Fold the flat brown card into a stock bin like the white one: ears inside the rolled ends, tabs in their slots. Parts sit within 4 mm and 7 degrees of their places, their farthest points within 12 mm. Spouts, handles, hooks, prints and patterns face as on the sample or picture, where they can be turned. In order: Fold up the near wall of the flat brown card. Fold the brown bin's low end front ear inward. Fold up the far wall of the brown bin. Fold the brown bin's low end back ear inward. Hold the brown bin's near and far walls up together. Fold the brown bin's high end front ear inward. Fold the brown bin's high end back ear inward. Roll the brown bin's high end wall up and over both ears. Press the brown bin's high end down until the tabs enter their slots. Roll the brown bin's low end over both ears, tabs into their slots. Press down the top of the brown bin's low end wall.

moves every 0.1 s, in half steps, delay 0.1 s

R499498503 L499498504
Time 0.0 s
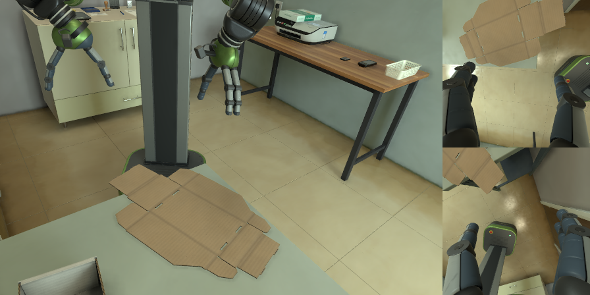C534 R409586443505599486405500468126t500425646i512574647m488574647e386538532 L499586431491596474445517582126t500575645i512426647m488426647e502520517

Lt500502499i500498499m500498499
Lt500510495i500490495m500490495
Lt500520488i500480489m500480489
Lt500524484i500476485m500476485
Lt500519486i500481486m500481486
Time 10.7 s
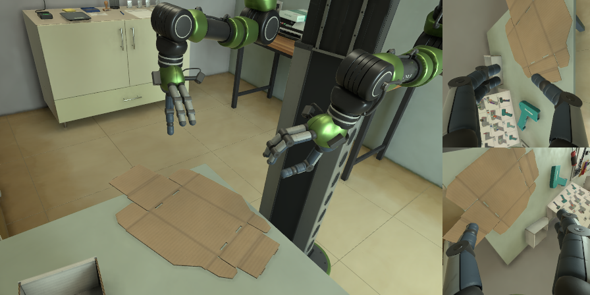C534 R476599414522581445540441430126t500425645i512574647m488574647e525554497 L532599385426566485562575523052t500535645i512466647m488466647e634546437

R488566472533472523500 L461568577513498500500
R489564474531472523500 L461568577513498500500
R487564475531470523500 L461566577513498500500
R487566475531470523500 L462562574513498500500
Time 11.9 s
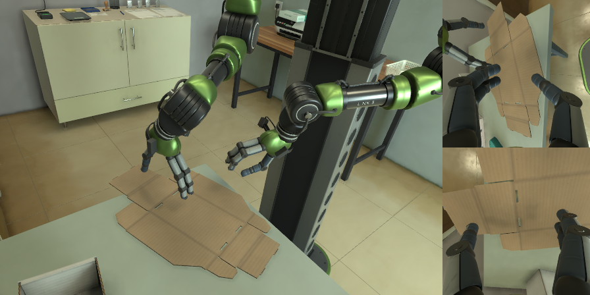C534 R470631403500600500582500443126t500425645i512574647m488574647e511553472 L517624412427568492561570538052t500535645i512466647m488466647e630550418

hold
hold
hold
hold
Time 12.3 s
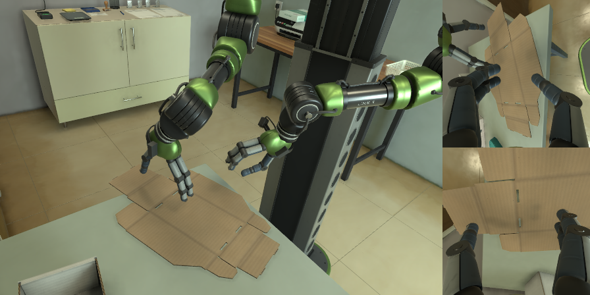C534 R470631403500600500583500444126t500425645i512574647m488574647e511553472 L517623413427568492561569537052t500535645i512466647m488466647e630550418

hold
hold
R502524506 L509504501500502500500
R503548508 L517508501500504500500
R503562508 L525514500500506500500
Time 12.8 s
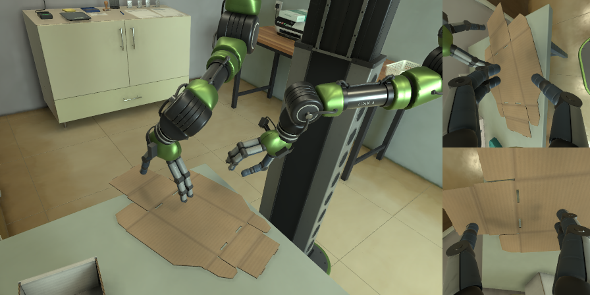C534 R470635404500600500583500444126t500425645i512574647m488574647e511553471 L518624412427568493562569537052t500535645i512466647m488466647e630550419

R502558506 L527514497500506500500
R501546504501500502500 L527516497500506500500
R504534505501502502500t500497498i500504498m500504498 L527516497500506500500
R522520507501506502500 L527516497500506500500
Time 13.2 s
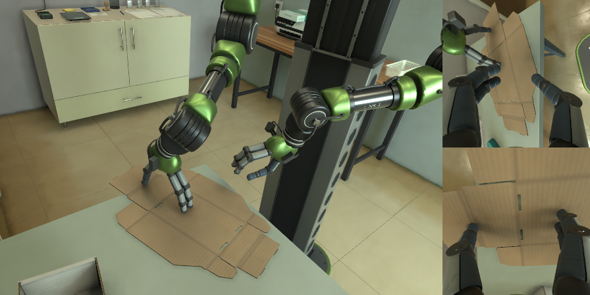C534 R470643404500600501582501443126t500424645i512575647m488575646e510553468 L522627412427568496563569535052t500535645i512466647m488466647e633549420

R542510511501510502500i500503498m500503498 L527514497
R560508516501514502500t500498499i500503498 L525514498500506500500
R567508517503514501500t500498500m500502499 L527514497498506501500
R567508517503514501500 L526514495498506501500
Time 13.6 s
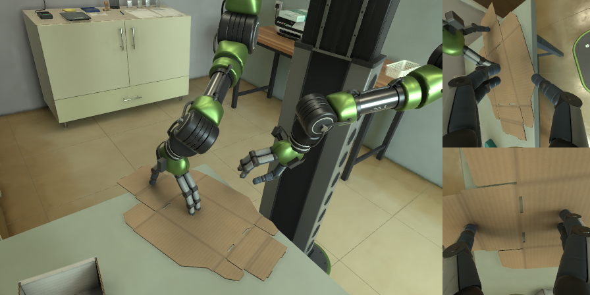C534 R477644405499600500578500438126t500421643i512577644m488577645e512553471 L527629411427568498564569533052t500535645i512466647m488466647e635548422

R563508517503514501500t500501500i500498501m500498501 L527516497500506500500
R546510516t500506502i500495502m500495502 L524516496500506500500
R528514514505506503500i500496502 L527516497500506500500
R514518510t500504502m500496502 L527514497500506500500
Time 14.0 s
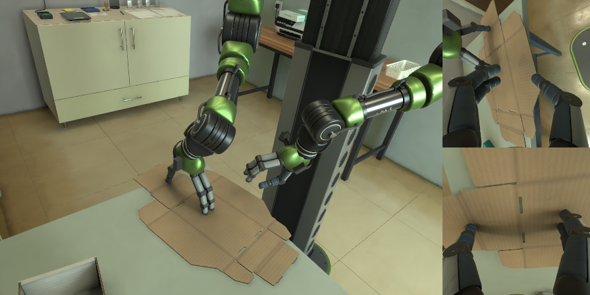C534 R485644407499600499574500433126t500423644i512577645m488577645e513553473 L531632411427568501565570530052t500535645i512466647m488466647e637547425

R508522510t500506502i500495502m500495502 L525514498
Rt500505502i500496502m500496502 L516510497500504500500
hold
R505522509508500504500
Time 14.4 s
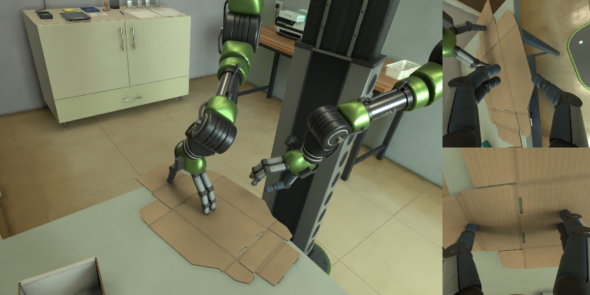C534 R485644407500600499574500433126t500422644i512577645m488577645e513553473 L534634410427568502566570528052t500535645i512466647m488466647e637546427

Rt500504502i500497502m500497501
Rt500503501i500498501
Rt500502501m500498501
Ri500497501m500497501
Rt500504502
Ri500496502m500496502 L499500496
Rt500510504i500493503m500493503
